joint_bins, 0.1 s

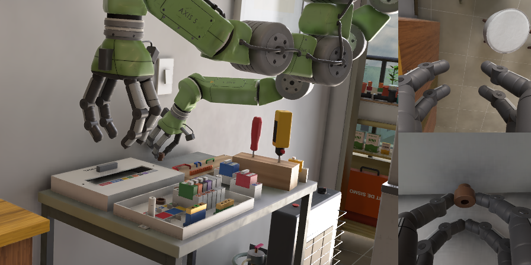R joints -15 34 0 52 152 67 90, 710 -57 887, 50 0 -87, 0 100 0, 21, tips 18 -17 146, 18 19 146, -18 6 142, -18 -6 142. L joints 74 1 83 33 108 162 40, 208 643 1125, 0 0 -100, -99 -11 0, 39, tips 18 28 146, 18 -27 146, -18 -27 146, -18 28 147. Torso joints 833. Base. Camera -369 1241 1313, 57 -80 -21, -80 -59 8

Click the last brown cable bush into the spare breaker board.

124 120 134 140 123 140 125 12 128 128 128 128 128 128 128 128 128 128 128 128 128 128 128 128 128 128 128 78 128 128 128 128 128 128 128 128 128 128 128 128 128 128 128 128
